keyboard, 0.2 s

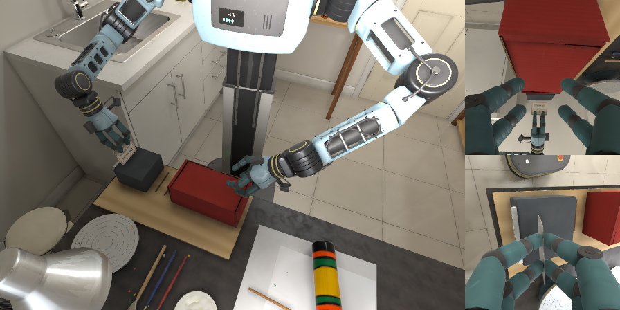R -331 638 567, 37 92 -15, 85 -40 -35, 0, tips 18 -5 130, 19 5 131, -19 6 131, -19 -4 130. L 38 623 434, -67 71 21, -31 0 -95, 40, tips 19 28 131, 19 -28 131, -19 -28 131, -19 28 131. Base. Camera 785, 3 76 64, 100 -4 0

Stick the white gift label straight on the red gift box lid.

R> d18 r12 s8 e8 j1
